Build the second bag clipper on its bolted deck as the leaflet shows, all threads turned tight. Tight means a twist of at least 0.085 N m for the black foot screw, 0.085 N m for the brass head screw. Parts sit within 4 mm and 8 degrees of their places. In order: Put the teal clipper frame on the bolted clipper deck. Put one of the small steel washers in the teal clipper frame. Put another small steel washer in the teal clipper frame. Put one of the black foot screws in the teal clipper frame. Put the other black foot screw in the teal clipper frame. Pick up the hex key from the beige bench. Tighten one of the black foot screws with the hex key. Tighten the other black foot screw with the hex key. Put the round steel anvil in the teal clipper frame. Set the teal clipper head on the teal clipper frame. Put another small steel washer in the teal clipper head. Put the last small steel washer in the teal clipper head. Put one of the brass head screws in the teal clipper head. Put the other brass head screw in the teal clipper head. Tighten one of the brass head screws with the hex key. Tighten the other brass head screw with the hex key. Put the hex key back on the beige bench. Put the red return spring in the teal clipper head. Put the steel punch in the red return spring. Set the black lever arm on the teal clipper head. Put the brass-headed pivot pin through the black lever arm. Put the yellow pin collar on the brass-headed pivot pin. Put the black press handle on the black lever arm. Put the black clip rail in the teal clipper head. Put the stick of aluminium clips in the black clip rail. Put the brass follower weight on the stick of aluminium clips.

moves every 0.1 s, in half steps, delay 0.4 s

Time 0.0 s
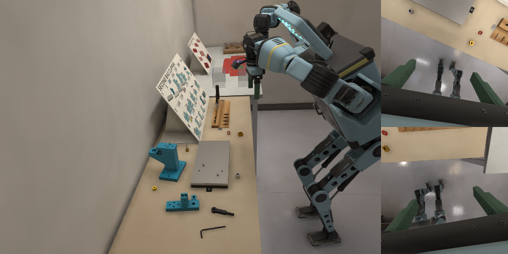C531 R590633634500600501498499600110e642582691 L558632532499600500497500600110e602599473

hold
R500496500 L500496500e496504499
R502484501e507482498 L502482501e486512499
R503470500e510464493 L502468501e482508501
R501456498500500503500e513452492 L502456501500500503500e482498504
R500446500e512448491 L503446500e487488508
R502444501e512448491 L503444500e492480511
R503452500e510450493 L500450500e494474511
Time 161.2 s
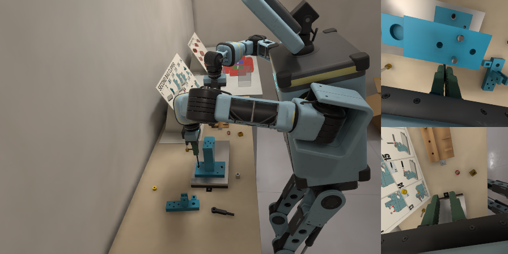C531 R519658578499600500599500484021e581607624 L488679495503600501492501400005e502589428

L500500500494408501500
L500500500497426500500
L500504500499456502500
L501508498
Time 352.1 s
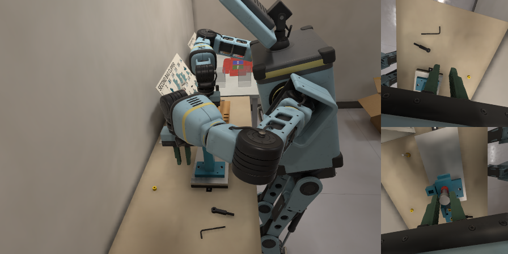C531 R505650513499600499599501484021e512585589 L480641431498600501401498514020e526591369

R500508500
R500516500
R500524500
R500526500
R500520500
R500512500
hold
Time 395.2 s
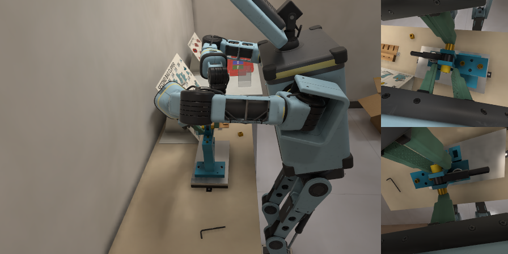C531 R513653503491598484516517597000e518592588 L497655506552582524486535407030e496588424

R536480512498514499500 L468472489502502501500
R539484532495534496500 L467470477502506504500
R526496565490560493500 L475474451509522514500
R511508594488582489540e548506599 L485484421515540526500
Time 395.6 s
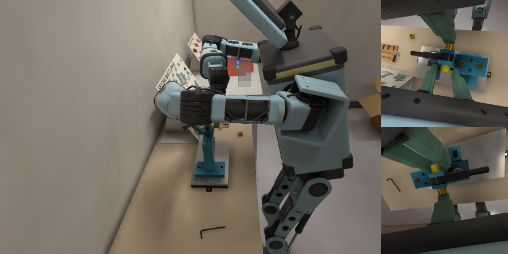C531 R514652503491598484516517597000e518592588 L496654506552582524486535407030e496587424

R505514609487594485500e564512611 L491490403516550532500
R505512609487596485500e576516611 L494490395516552532500
R505514609487596485500e588524609 L497490392514554531500
R505514609485596484500e603524603 L495488391513556532500
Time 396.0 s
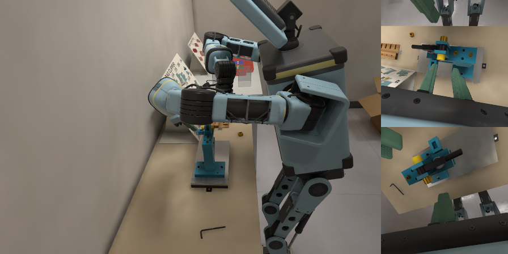C531 R521649510489598483540520589000e522590596 L490648499549584522477537410030e498585420

R506516610483596482500e613528593 L495492391509558532500
R504514611483596482500e621528579 L496490394505558529500
R505514609483594482500e626528566 L496490394502560527500
R505514609483594482500 L495490391499560527500
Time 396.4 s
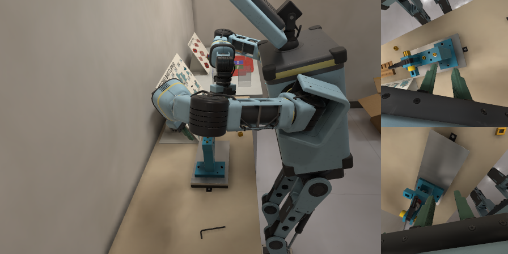C531 R522652533487597481590520539040e538593620 L489646477534593517437536431030e505583401

R505514609485594481500 L495492391498560526500
R505514609483594479500 L495490398496558525500e568522436
R504514611480594480500 L496492416495548519500e559516452
R504514611480594480500 L496494439495534514500
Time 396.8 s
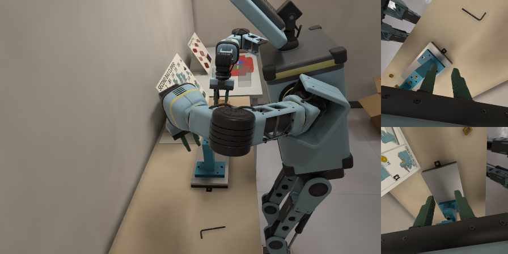C531 R523655557485596477594507467040e564600638 L488643454517598510408519467030e517585383

R504514611480594480500 L497496468495518506500
R504516611480592477500
R502514610480592477500 L500500500
R504514611479592479500
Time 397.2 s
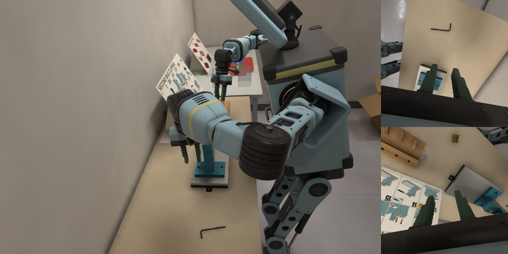C531 R523658580482595475550486414040e591605645 L487642432501600503400501507030e532590369

R505512609477592477500e539508495
R505514609477592475500e525508497
R503514608477592475500e514506498
R502512610477590475500e507502500
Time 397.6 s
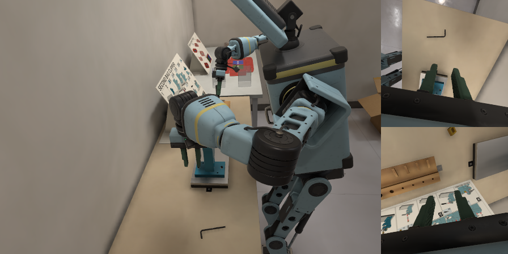C531 R524661604480594472480468407040e608607644 L487641428498600501401498515030e535591367

R505516609477590475500
R505514609477590475500
R505514609475590473500
R503514608473590472500
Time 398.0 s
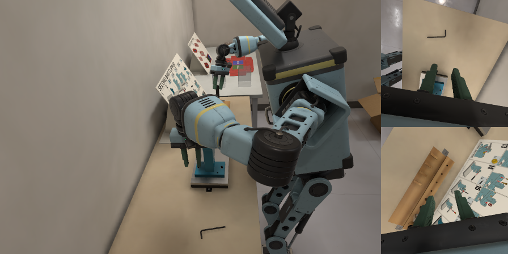C531 R525664628477592470422464450040e614608643 L487641428498600501401498515030e535591367

R502520597475582476500
R503526582479568479500
R502534550488540486500
R501536518
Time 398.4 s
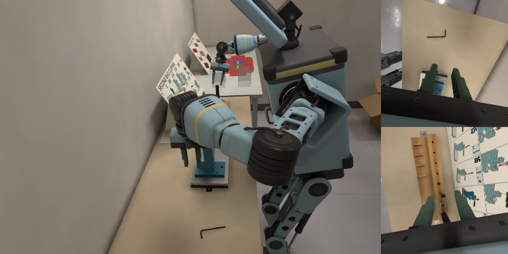C531 R525667649474591468403476509040e611608644 L487641428498600501401498515030e534591367

R500524503
R500508500502500501500
hold
hold
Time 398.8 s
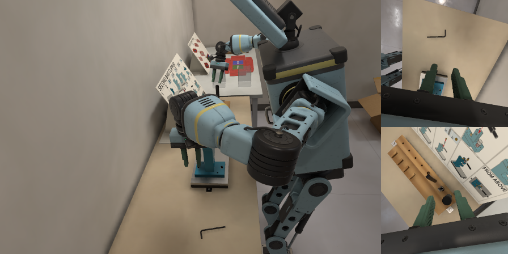C531 R526672669472590466422500563040e603608645 L487641428498600501401498515030e534591367

R500512500
R501526498
R501536498
R502540501
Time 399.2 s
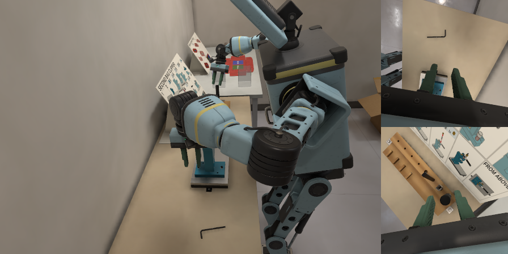C531 R526675670472590467423499564040e602608645 L487641428498600501401498515030e534591367

R502532501
R500518500
R500506500
R500502500
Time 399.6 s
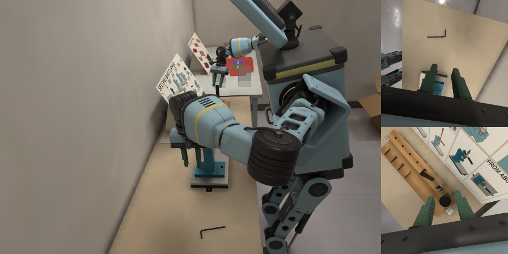C531 R526679670472590467423499564040e601609645 L487641428498600501401498515030e534591367

hold
R500502500500500500460
hold
R500500500
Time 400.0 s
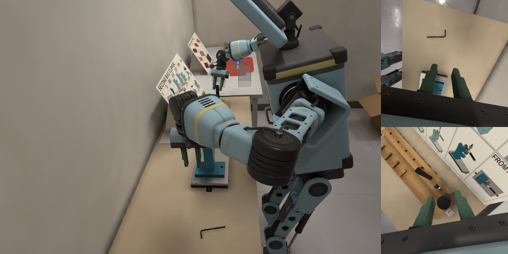C531 R526685670472590467423499564040e600610645 L487641428498600501401498515030e534591367

hold
hold
hold
R500482500
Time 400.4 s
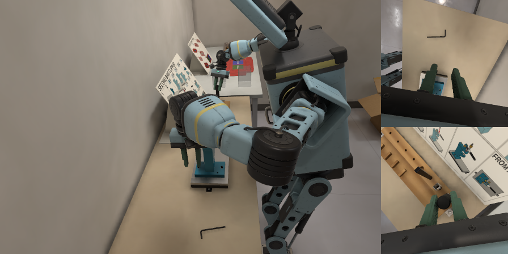C531 R526685670472590467423499564022e600610645 L487641428498600501401498515030e534591367

R500462500499496502500
R501442498501480508500
R502428494503460515500
R503422477505434526500
R500424454504412538500
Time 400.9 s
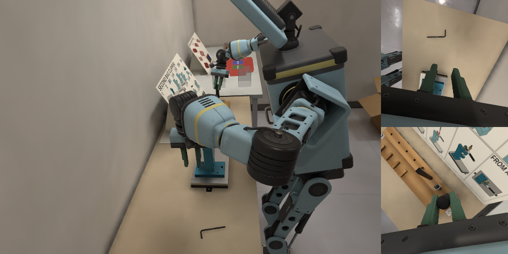C531 R526683670472590467423499563021e600609645 L487641428499600501401498515030e534591367

R493444424503404545500
R485468398505406549500
R483480384504408554500
R484480382502410557500e512506497
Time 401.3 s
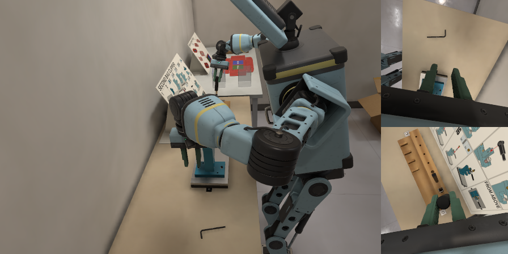C531 R526669668472588461409488539021e603608645 L487641428498600501401498515030e534591367

R483480384502412560500e505506496 Le502500501
R483480384502416564500e503504500
R480476384501418568500
R486486384501422568500
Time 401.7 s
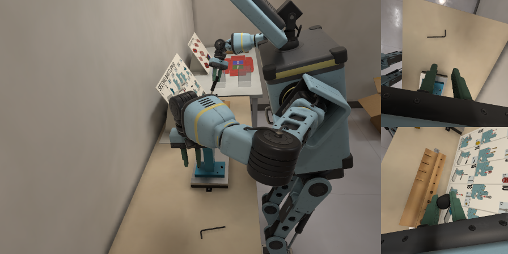C531 R524661648474580446416454472021e607607644 L487641428499600501401498515030e534591367

R483480384499424574500
R481480383498426579500
R481480383497430580500
R482480385495434582500
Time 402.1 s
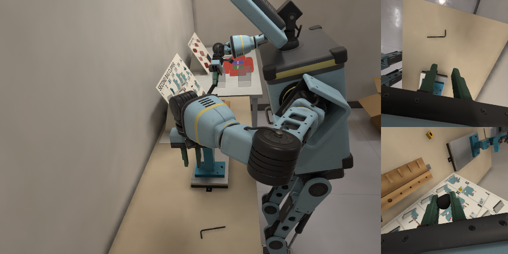C531 R521656619478569431487428432021e607608644 L487641428499600501401498515030e534591367

R483482384495438586500
R483484387495442586500
R484492389495452576500e444496500
R483502397495466559500e441494498
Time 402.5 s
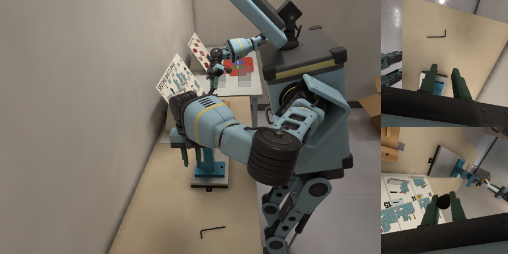C531 R517652597481558421553438442021e603608645 L487641428498600501401498515030e534591367

R483512407496482535500
R486524416
R488524430499500502500
R490520447
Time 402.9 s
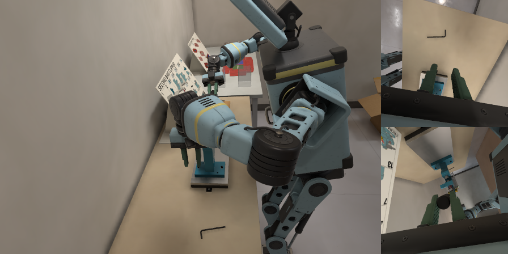C531 R514649573486545412596485477021e593608645 L487641428498600501401498515030e534591367

R495512471
hold
hold
hold
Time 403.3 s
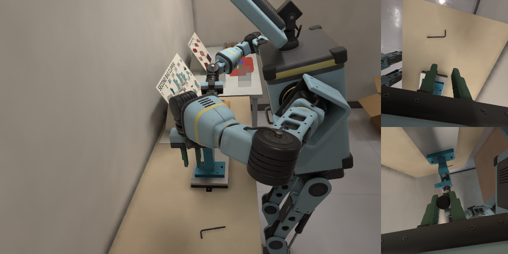C531 R511653554486542410599500485021e581608644 L487641428499600501401498515030e534591367

R500500500
hold
R499500492
R498500486
R497500480
R497500480498502499500
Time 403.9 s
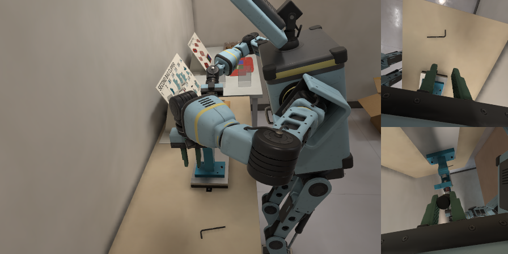C531 R511654551486542410599500484021e578609643 L487641428498600501401498515030e534591367

R498500483
R498500489
hold
hold
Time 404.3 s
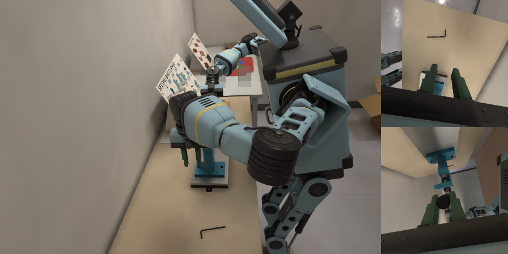C531 R510654549486542410599500484021e576609643 L487641428498600501401498515030e534591367

hold
hold
hold
hold
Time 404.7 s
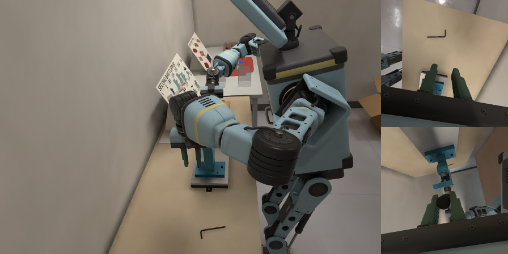C531 R510654546486541410599499484021e575609642 L487641428498600501401498515030e534591367

R499500494
R497500488
R496500482
R499500479
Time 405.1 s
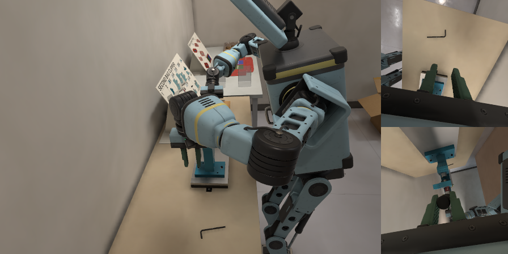C531 R510654546486541410599499484021e575609642 L487641428498600501401498515030e534591367

R499500482e485492496
R500500487
R500500490502502501500
R500500490
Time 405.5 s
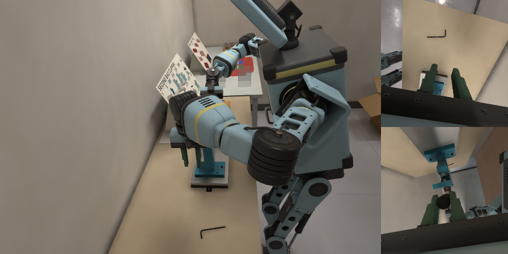C531 R510654545485541410599499484021e573609642 L487641428498600501401498515030e534591367

hold
hold
hold
hold
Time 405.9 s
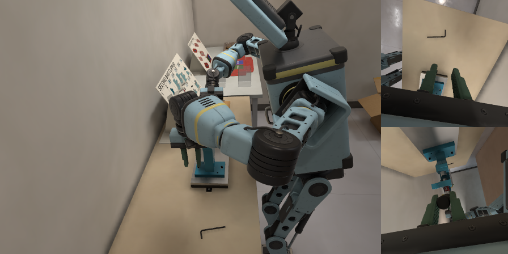C531 R509654541485541410599499483021e570608641 L487641428498600501401498515030e534591367

hold
hold
hold
R499502502500500500517
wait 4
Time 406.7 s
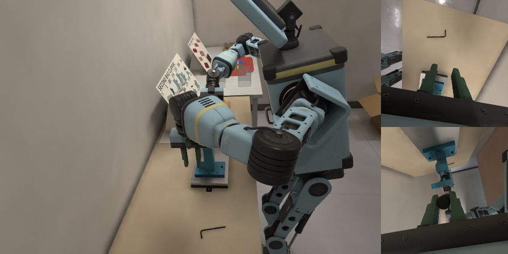C531 R509654540484542410598500483021e570608641 L487641428498600501401498515030e534591367

hold
R503490512
R505482529501500498500
R508484552504504491500
R511496568510508480500
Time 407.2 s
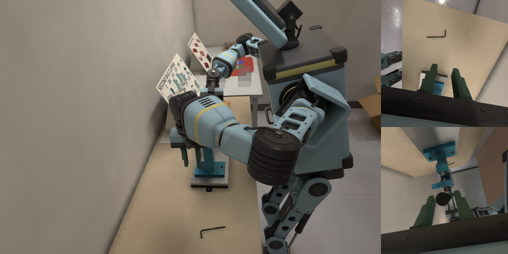C531 R509654540484542410598500483038e570608641 L487641428498600501401498515030e534591367

R512512590520516467500
R514526606525524457486
R516532615529530455500
R517534616529532455500
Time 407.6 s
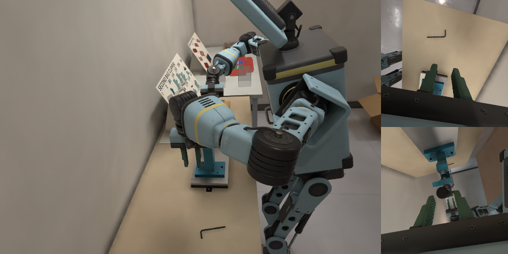C531 R510652545485542411598499482038e576607642 L487641428498600501401498515030e534591367

R516534618531534456500
R516532618531536459500
R515530619532538461500
R515532619532540464500
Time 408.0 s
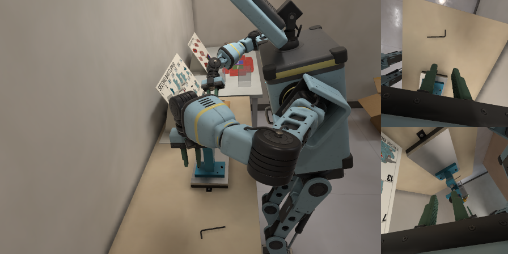C531 R513655568486561422590475464024e588605645 L487641428498600501401498515030e534591367

R515532619534544465500
R516530618536546469500
R518530619535546474500
R516528621535548477500
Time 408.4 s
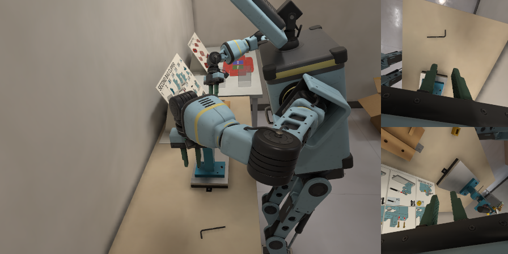C531 R517662593489580441566462435024e596606645 L487641428498600501401498515030e534591367

R515526622536548479500
R515528619535548484500
R513532608534546488500
R513534592532540491500
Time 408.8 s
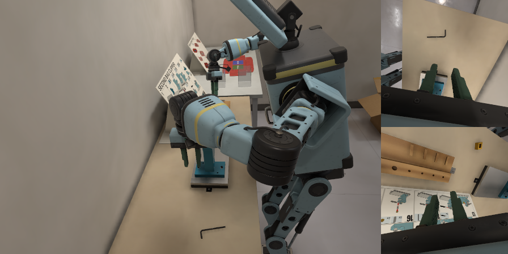C531 R520669618493594465531469410024e599607645 L487641428498600501401498515030e534591367

R508538556519524495500
R501540521
R499526504
hold
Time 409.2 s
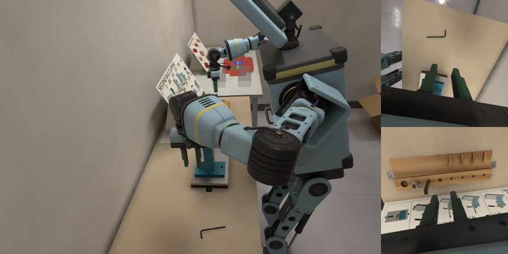C531 R523674641497599488498487401024e600607645 L487641428498600501401498515030e534591367

R500500500
hold
R498504499
R500522500
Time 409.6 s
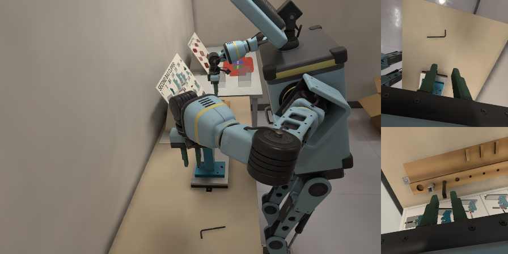C531 R524682651500600499483499401024e598608645 L487641428499600501401498515030e534591367

R500544500500500503500
R500560500
R500564500
R500552500
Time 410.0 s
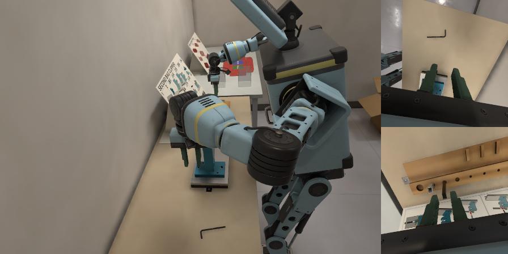C531 R524683651499600499483499401024e598608645 L487641428498600501401498515030e534591367

R500532500
R500514500
hold
hold
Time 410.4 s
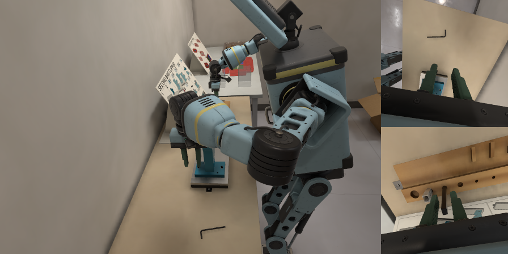C531 R524696651498600499483499401024e595609645 L487641428498600501401498515030e534591367

R501500498500500500476
hold
R500500500
hold
hold
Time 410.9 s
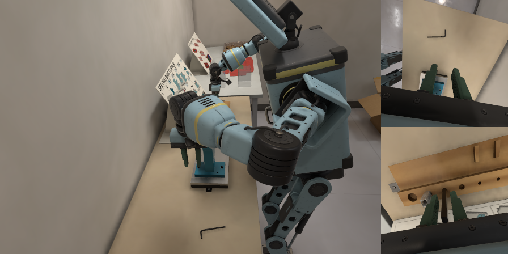C531 R524698651498600499483499401024e593610645 L487641428498600501401498515030e534591367

hold
R500484500
R498466496500498500500
R494454475500484500500
R489452449500466500500
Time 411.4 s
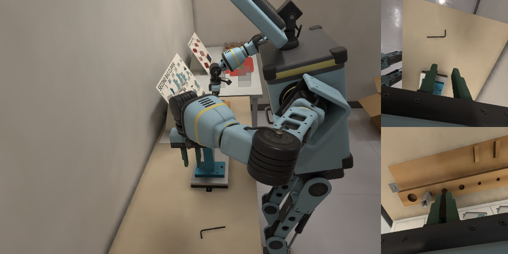C531 R524698651498600499483499401008e593610645 L487641428498600501401498515030e534591367

R484452425500450500500
R481450410500438500500
R478450403500434500500
R478452400498434499500
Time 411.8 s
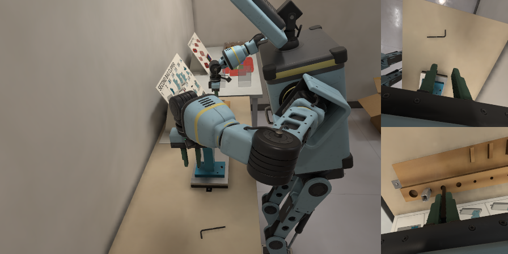C531 R524694650498600499485499401008e596609645 L487641428498600501401498515030e534591367

R479452399498434499500e458484499
R479452399500434500500
R479452401500434500500
R479452401500434500500
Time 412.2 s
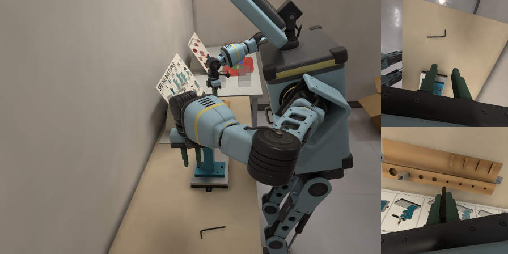C531 R521683633498600500525500403008e594608645 L487641428498600501401498515030e534591367

R479452401500434500500
R479452401500434500500
R479452401498434499500e422468473
R479452401498434499500e420464467
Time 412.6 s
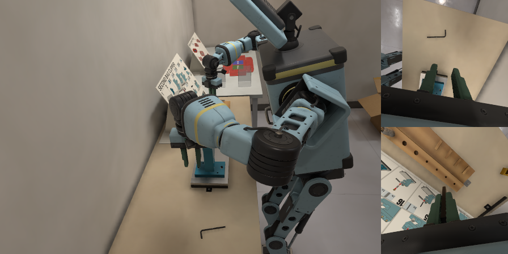C531 R516671609498600499573501431008e584605644 L487641428499600501401498515030e534591367

R478452400500434500500e417464460
R478452400500434500500e420468457
R478452400500434500500e418466445
R478454400500434500500
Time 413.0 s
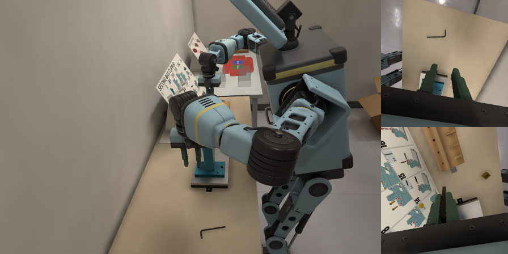C531 R512661588499600499597501475008e568599640 L487641428498600501401498515030e534591367

R479458399500434500500
R480466397500432500500
R479474396500432500500
R476482393498434499500e433486414
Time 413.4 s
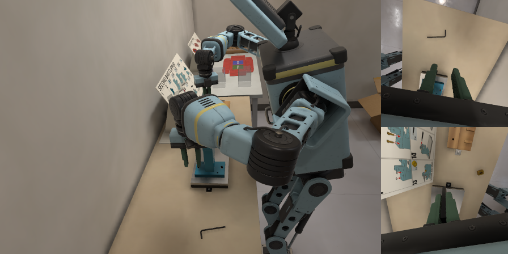C531 R507651566499600500597501525008e550592630 L487641428499600501401498515030e534591367

R477490392498434499500e438490410
R477496392499434502500e445498408
R479502396499436502500
R482508411499444502500
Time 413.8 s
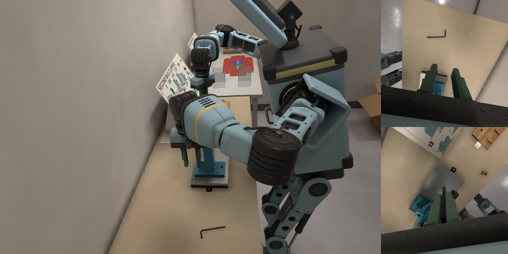C531 R504643547499600500577501564008e534587614 L487641428499600501401498515030e534591367

R490524444500464500500
R494532478
R498524499
hold
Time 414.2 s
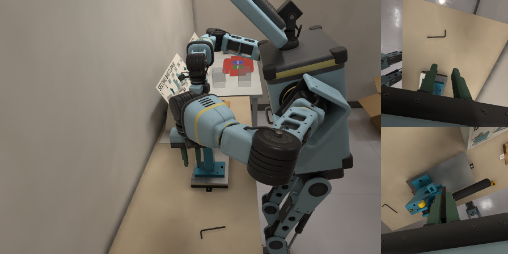C531 R499642524500600500537500593008e522586594 L487641428498600501401498515030e534591367

R500500500
hold
R500502500
R502510501
